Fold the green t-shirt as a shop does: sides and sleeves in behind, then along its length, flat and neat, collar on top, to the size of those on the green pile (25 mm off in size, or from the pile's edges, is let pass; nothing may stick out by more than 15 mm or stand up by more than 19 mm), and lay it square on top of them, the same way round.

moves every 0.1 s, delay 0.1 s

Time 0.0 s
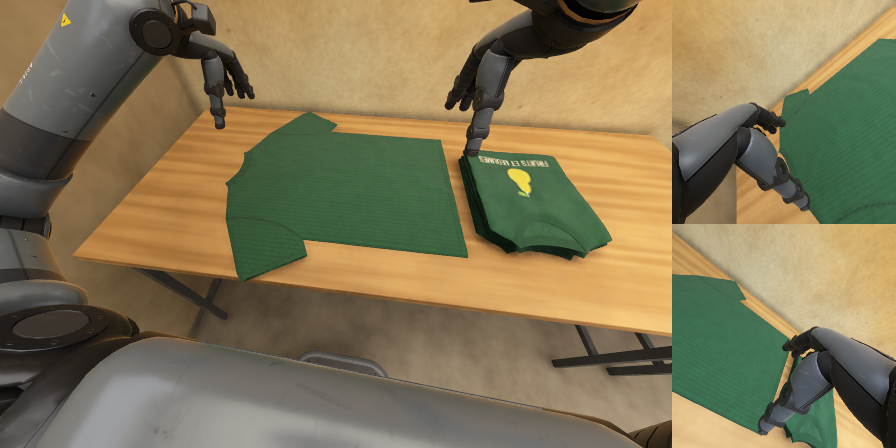C554 R548541328500600501516499599096t517487622i529606624m506607625r482607621e618531270 L451553363500600500483500401096t517513622i529394623m506393625r482393621e389557291 E509554

hold
B495500500
B483500500
B467500500
B454500500
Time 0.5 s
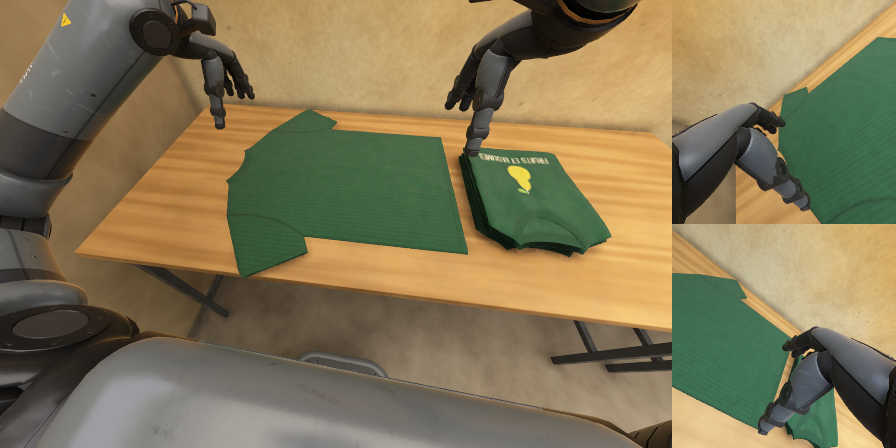C555 R548541327500600500516500599096t517487622i529606623m506607625r482607621e618530270 L451554363500600500483500401096t517513622i529394623m506393625r482393621e389557290 E509554

B448500500
B449500500
B457500500
B470500500
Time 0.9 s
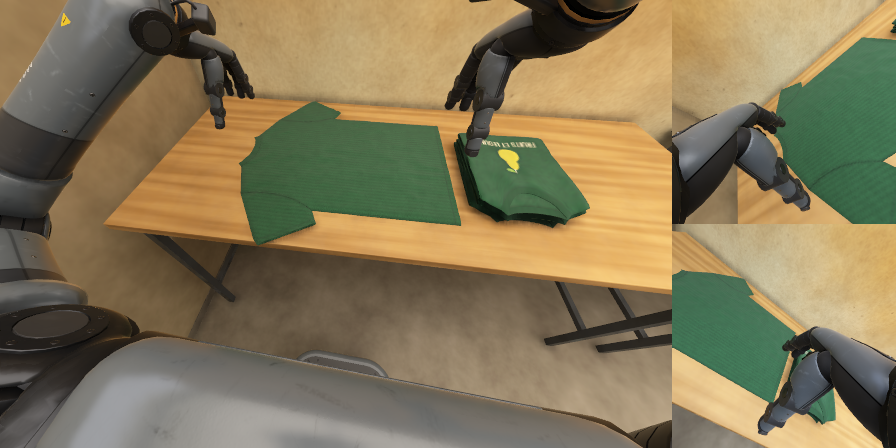C554 R548540328500600501516499599096t517487622i529606623m506607625r482607621e619531273 L451553363500600501483501401096t517513622i529394623m506393625r482393621e390557294 E509554

B486500500
hold
hold
hold
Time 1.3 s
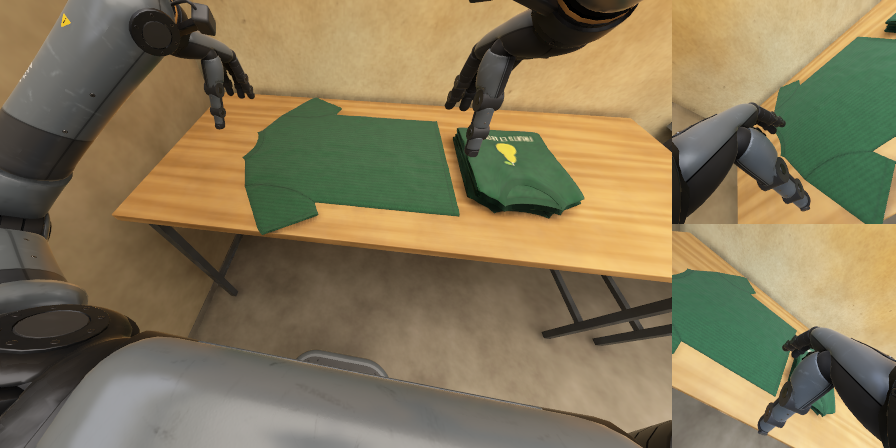C554 R548541328500600501516499599096t517487622i529606623m506607625r482607621e618531270 L451553363500600501483501401096t517513622i529394623m506393625r482393621e389557291 E509554

hold
hold
hold
hold
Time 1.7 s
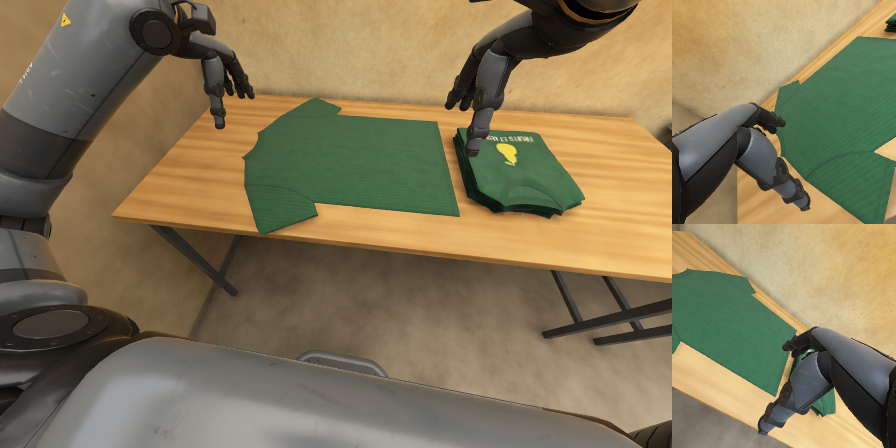C554 R548540328500600501516499599096t517487622i529606623m506607625r482607621e618531270 L451553363500600501483501401096t517513622i529394623m506393625r482393621e389557291 E509554

hold
hold
R500500499
Re501497498 Le499497498
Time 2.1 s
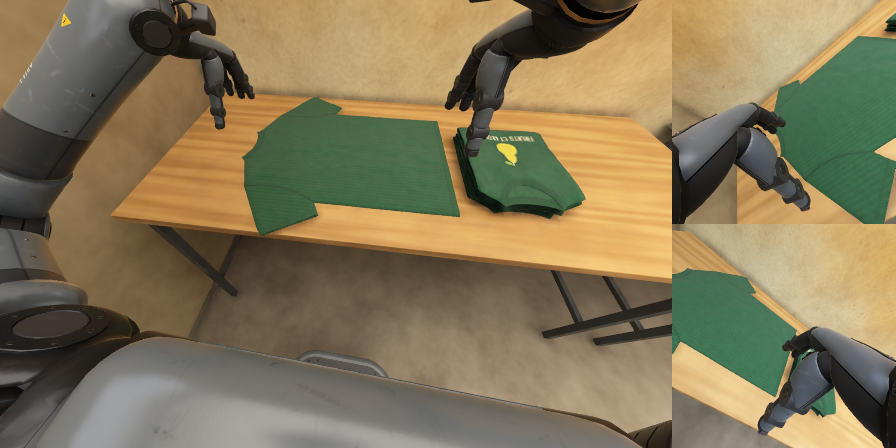C554 R548541328500600501516499599096t517487622i529606623m506607625r482607621e618531270 L451553363500600500483500401096t517513622i529394623m506393625r482393621e389557291 E509554

Re502494498 Le498495496
Re503493497 L500501500e498494495
Re503493497 Le498494495
R500501499e503492497 Le498493494
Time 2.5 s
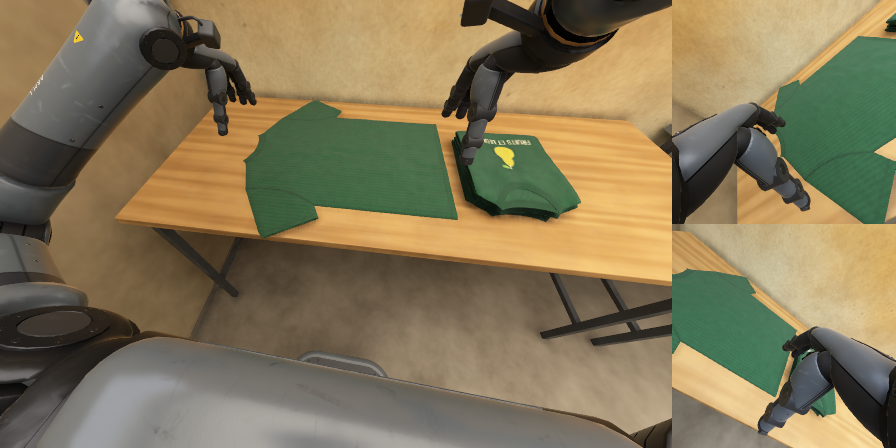C554 R548545328500600501516499599096t517487622i529606623m506607625r482607621e619533269 L451557363500600500483500401096t517513622i529394623m506393625r482393621e388559289 E509554

Re503490496 Le498492494
Re503489496 Le497491493
Re503489496 Le497490493
Re503488496 Le498490493
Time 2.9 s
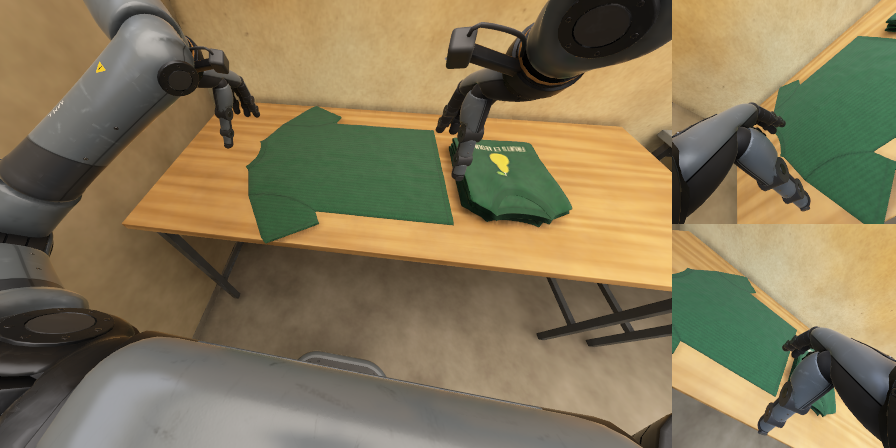C554 R548552328500600501516499599096t517487622i529606623m506607625r482607621e620536267 L451564363500600501483501401096t517513622i529394623m506393625r482393621e387563287 E509554

Re503487495 L500501499e498489492
Re503487495 Le498488492
Re503488496 Le498488493
Re502488496 Le499489493
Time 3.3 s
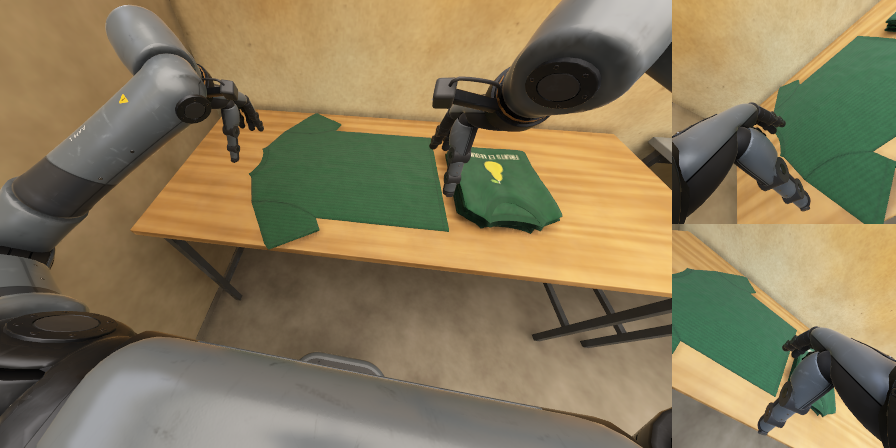C554 R548560328500600501516499599096t517487622i529606623m506607625r482607621e621539265 L451573363500600500483500401096t517513622i529394623m506393625r482393621e386567284 E509554

Re502487496 Le499488493
Re502486496 Le499487493
Re502487496 Le499487493
Re502487497 Le499487493
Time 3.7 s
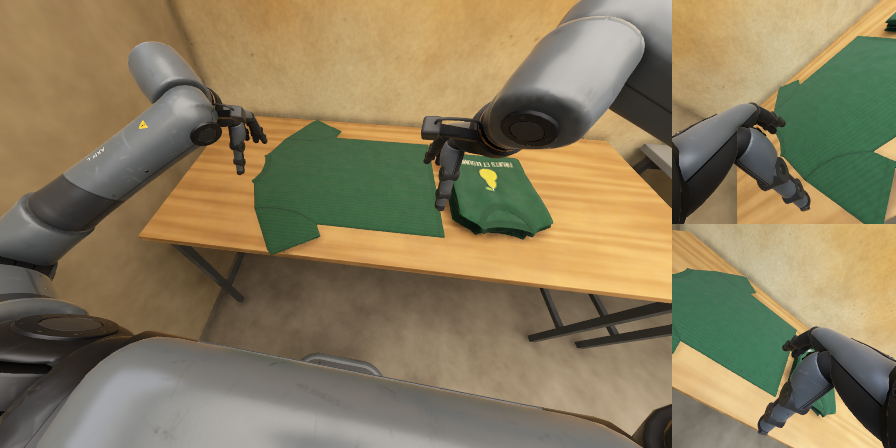C554 R548569328500600501516499599096t517487622i529606623m506607625r482607621e622542264 L451582363500600500483500401096t517513622i529394623m506393625r482393621e386570280 E509554

Re502487497 L499500500e499487493
R500500499e502487497 Le500487494
Re501487497 Le500487494
Re501487497 Le500487495
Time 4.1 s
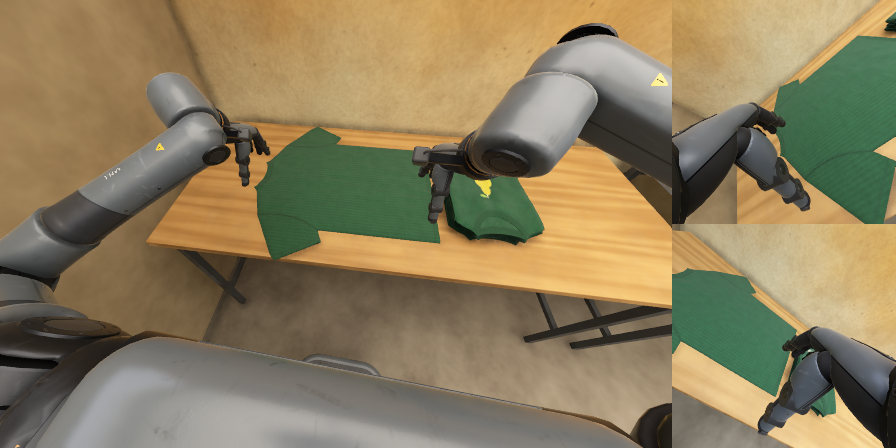C554 R548578328500600501516499599096t517487622i529606623m506607625r482607621e623545262 L451591363500600500483500401096t517513622i529394623m506393625r482393621e386573277 E509554

R500499500e501489498 Le500490496
R500499500e501493499 Le501492497
Re501495500 L500499500
Re500496499 Le500496499
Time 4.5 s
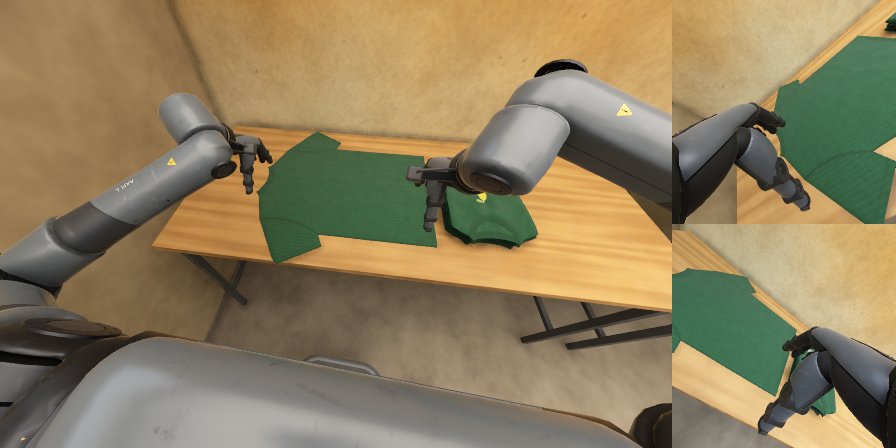C554 R548584328500600501516499599096t517487622i529606623m506607625r482607621e624546262 L451597363500600500483500401096t517513622i529394623m506393625r482393621e386575275 E509554

hold
hold
hold
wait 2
R499500499499501501500
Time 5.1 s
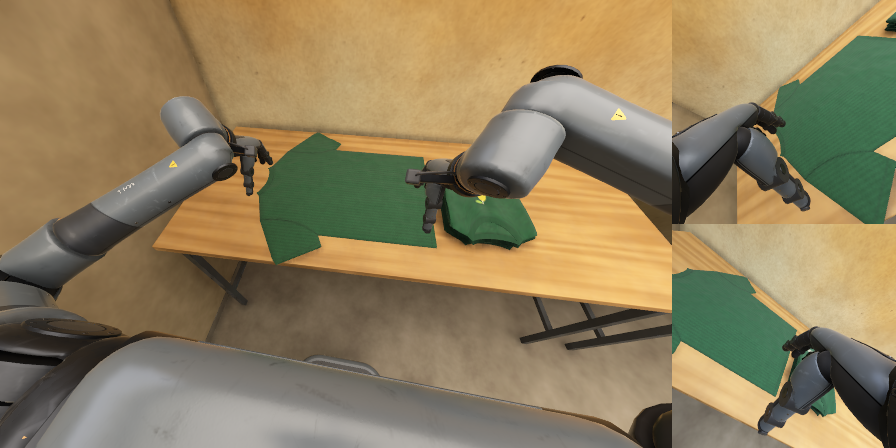C554 R548585328500600501516499599096t517487622i529606623m506607625r482607621e624546262 L451598363500600500483500401096t517513622i529394623m506393625r482393621e386574275 E509554

R496503497498502504500
R492506494497503508500
R487509490495505512500e503502496
R483511487492507516500e502503496
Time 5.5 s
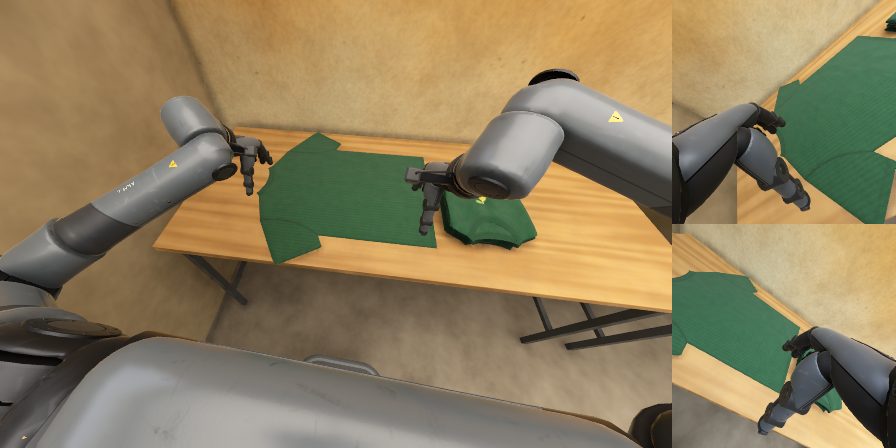C554 R546586326494600498519503598096t517487622i529606623m506607625r482607621e624547261 L451598363500600500483500401096t517513622i529394623m506393625r482393621e386574275 E509554

R480511485490510520500e501505495
R476511482487513524500e502508493
R472509480484516527500e502508493
R468504479481519531500e502509492
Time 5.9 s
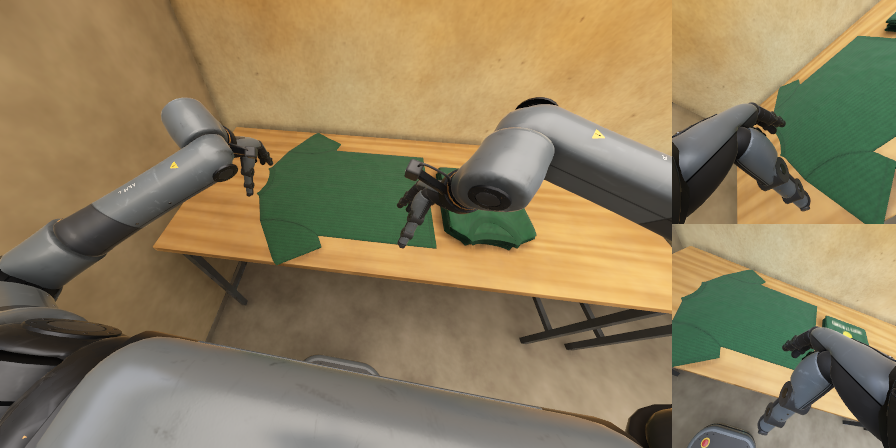C554 R536592319463592487529525592096t517487622i529606623m506607625r482607621e625550259 L451598363500600500483500401096t517513622i529394623m506393625r482393621e386575275 E509554

R465496480477522534500e502510492
R463486484472526537500e503511492
R463474491468530541500e501513492
R467463499464532543500e500515492
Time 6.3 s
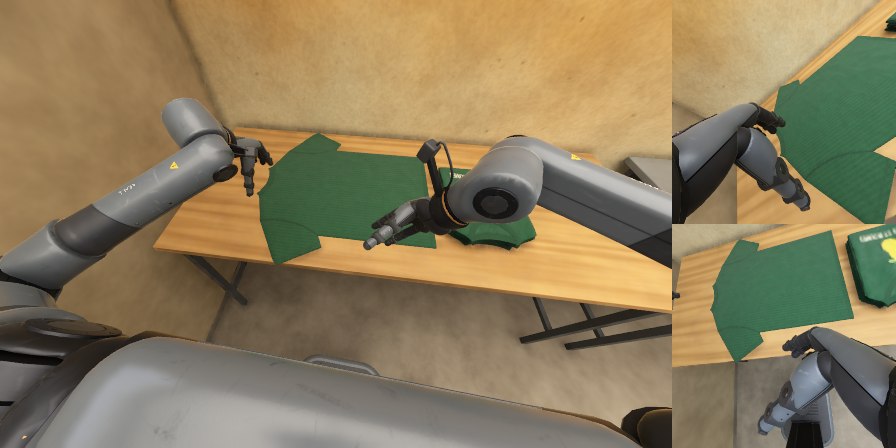C554 R519589311419555481532569565096t517487622i529606623m506607625r482607621e625554256 L451598363500600500483500401096t517513622i529394623m506393625r482393621e386575275 E509554

R474454510461532544500e500514493
R484448523458533545500e499512495
R496447537455534546500e499514495
R511451549453534547500e498516495
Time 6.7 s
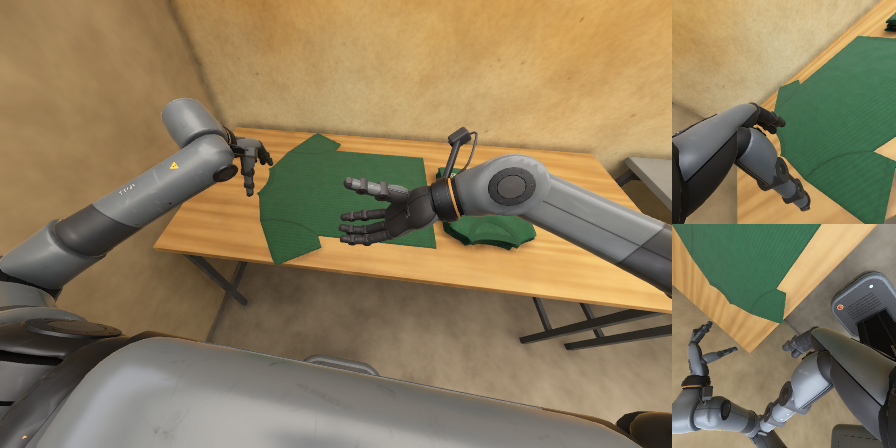C554 R507568316402489516489599504096t517487622i529606623m506607625r482607621e625560254 L451598363500600500483500401096t517513622i529394623m506393625r482393621e385575275 E509554

R526461559450535549500e498517494
R539476566448537550500e497516496
R550494566448536548500
R556512560451535547500
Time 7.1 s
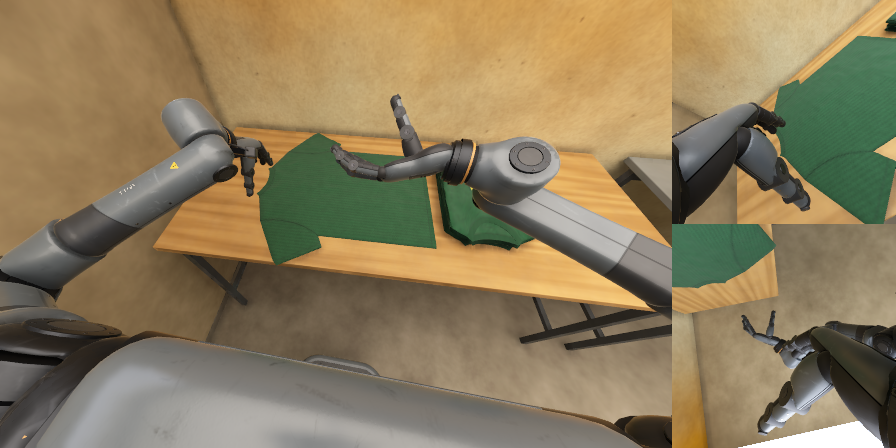C554 R519550343449468580419550468096t517487622i529606623m506607625r482607621e624566252 L451598363500600500483500401096t517513622i529394623m506393625r482393621e386575275 E509554

R559528552453535544500
R558540542456534542500
R556549531459534539500
R552556519461534536500
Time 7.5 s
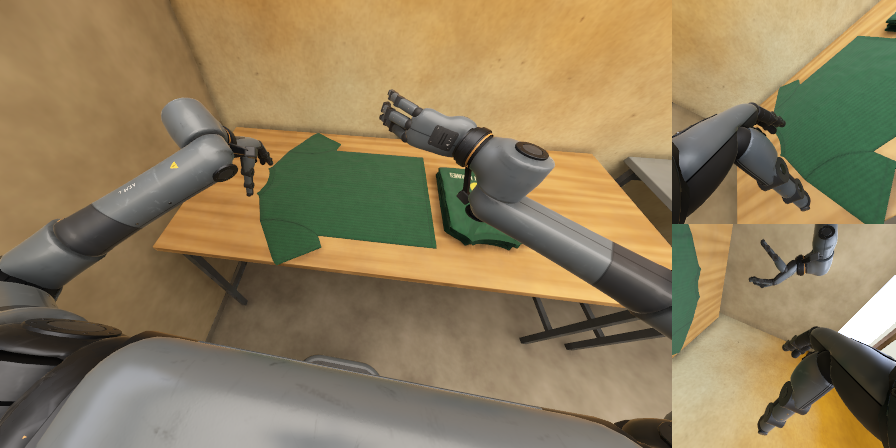C554 R546563367503521598404473509096t517487622i529606623m506607625r482607621e623571251 L451598363500600500483500401096t517513622i529394623m506393625r482393621e386575275 E509554

R546558508464533532500e497510497
R540559498467532529500e497509497
R533557491470531526500e497508498
R527553485472529522500e497507499
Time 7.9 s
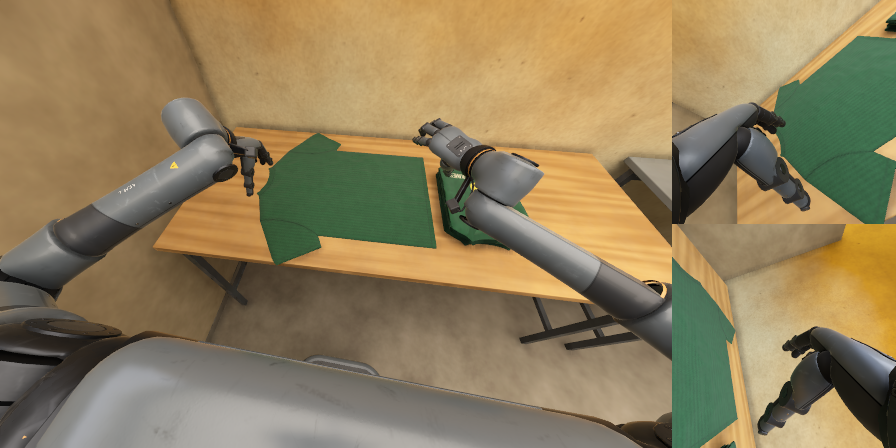C554 R567591370519575563445455570096t517487622i529606623m506607625r482607621e622576249 L451598363500600500483500401096t517513622i529394623m506393625r482393621e386575275 E509554

R522547482475526518500e498506498
R517541480478523515500e498505498
R513535480481520512500e498505499
R510527482484517509500e498505499
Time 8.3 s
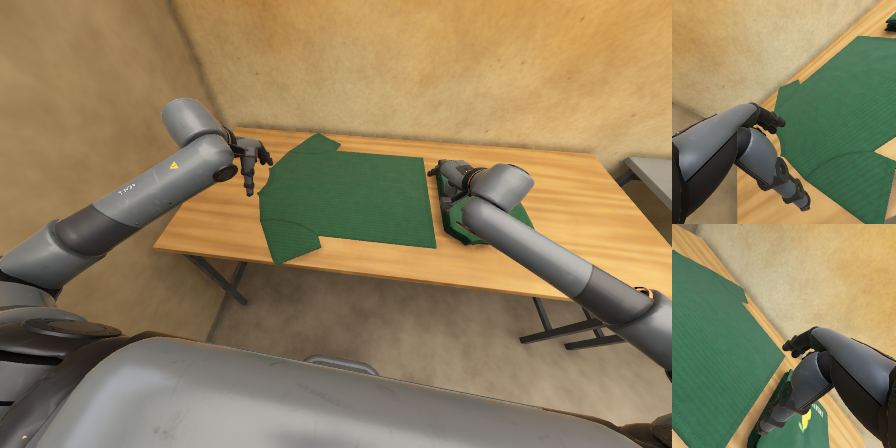C554 R577613361510597523491478597096t517487622i529606623m506607625r482607621e621579248 L451598363500600500483500401096t517513622i529394623m506393625r482393621e386575275 E509554

R507521484488514507500e499502500
R504515488491510504500e500501500
R503509492494506502500
R501503497497502501500
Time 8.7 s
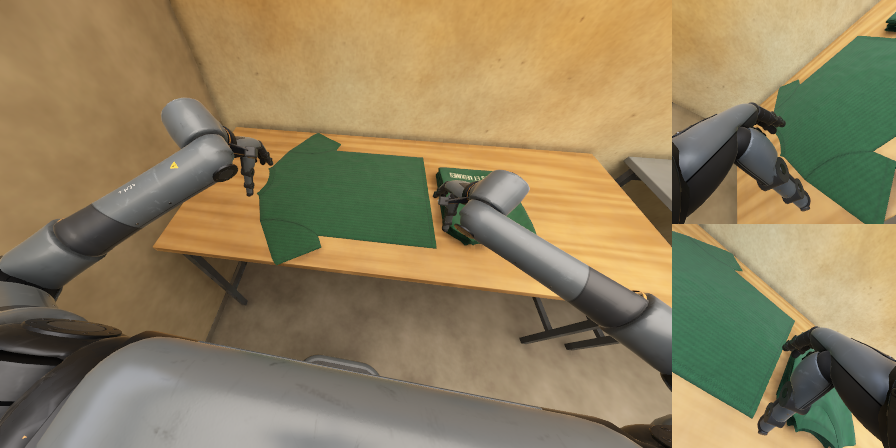C554 R580623353501600503514497599096t517487622i529606623m506607625r482607621e620580248 L451598363500600500483500401096t517513622i529394623m506393625r482393621e385575275 E509554

R500501499
R500500500500500500500
hold
hold
R500505500t500505501i499495501m500494500r500495500 L502510496500498500500t500495501i499505501m500506500r501506500
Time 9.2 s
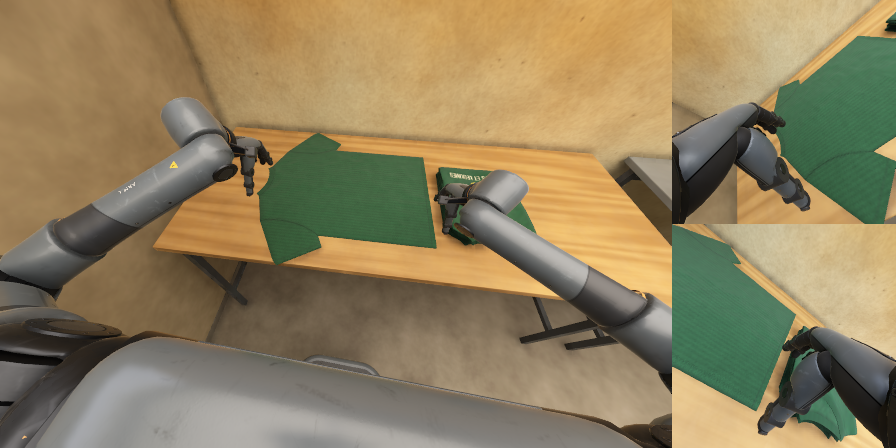C554 R580624352500600500517500599096t517487622i529606623m506607625r482607621e620580248 L451598363500600500483500401096t517513622i529394623m506393625r482393621e386575275 E509554

R500510500t500511502i499489501m500489500r501489500 L503521492500497500500t500489502i499511501m500511500r501511500
R500513499t500511501i499489501m500488500r501488500 L504525490500497501500t500489501i499511501m500512500r501512500
R500512499t500512500i499488500m500488500r501488500 L504525489500497501500t500488500i499512500m500512500r501512500
R500512500t500511500i499488500m500488500r501488500 L504524490500496500500t500489500i499512500m500512500r501512500
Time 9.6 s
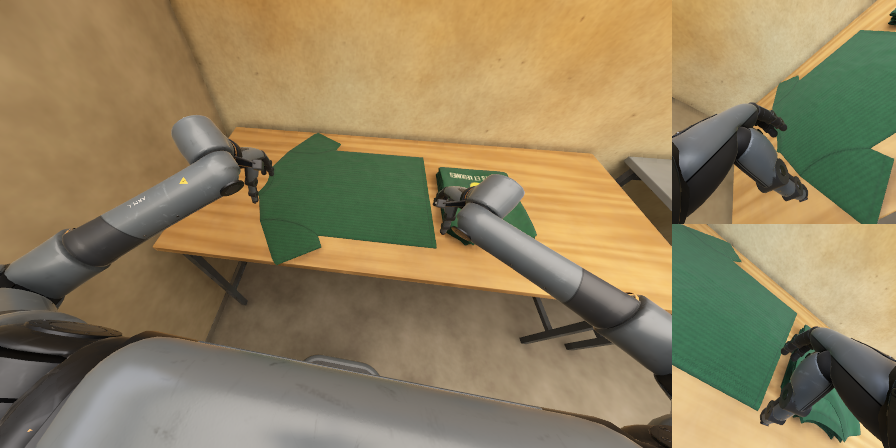C554 R580628352500600500517500599083t517497624i528595625m506597625r483597621e619581247 L452605360500600500487500401083t517503624i528405625m506403625r483403621e386577272 E509554

R500512500t500512500i499489500m500488500r501488500 L504524490500496500500t500488500i499511500m500512500r501512500
R499513500t500507500i500495500m500490500r501490500 L504525490500497500500t500493500i500505500m500510500r501506500
R499512500t500505500i500495500m500495500r500495500 L504525490500497500500t500495500i500505500m500505500r500505500
R500512500t500504500m500497500r500497500 L503524490500497500500t500496500m500503500r500504500
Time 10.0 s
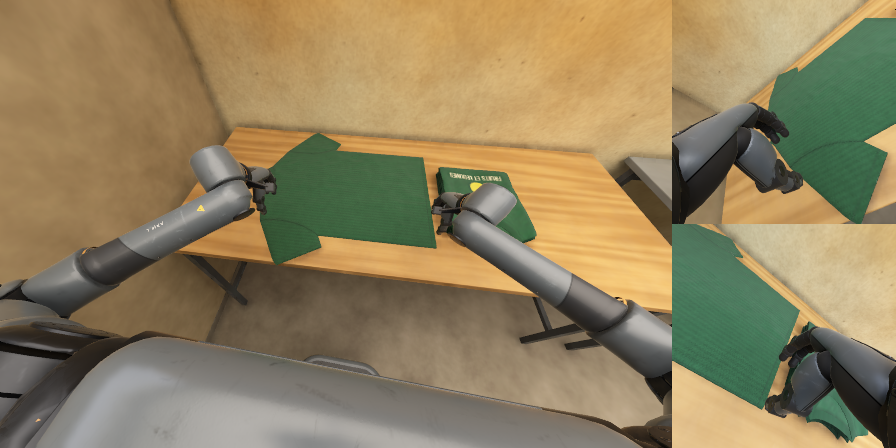C554 R580634352500600500516500599056t517510624i527583625m506582625r484582621e618584247 L454616356500600501492500400056t517490624i527417625m506418625r484417621e387582268 E509554

R501512500t499500500i500499500m500499500 L503524490500497500500t499500500i500501500m500501500
R500512499t500510499i500495499m500496499 L504524490500496500500t500490499i500505499m500504499
R500513499t500501500i500499500m500499500 L504524490500496500500t500499500i500501500m500501500
R500513500t501507500i500495500m500498500 L504525491500497500500t500493500i500505500m500502500
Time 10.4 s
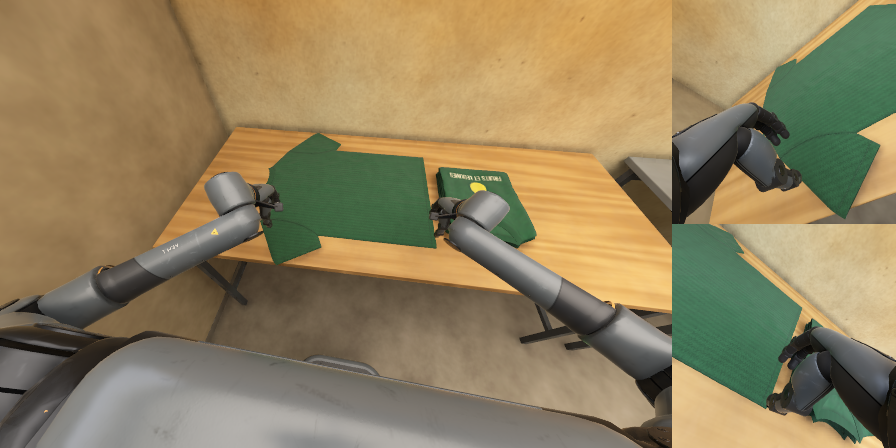C554 R580639352500600500517500599049t517514623i526579625m506579624r485579621e617586246 L455627351500600500497500400049t517486623i526421625m506421624r485421621e388587264 E509554

R500512500t500497500i500501500m500501500 L504525491500497500500t500503500i500499500m500499500
R500512500t500498500m500501500 L504524490500497500500m500499500
R500512500 L504524490500497500500
R500512500 L503524490499496500500t500501500e505508493
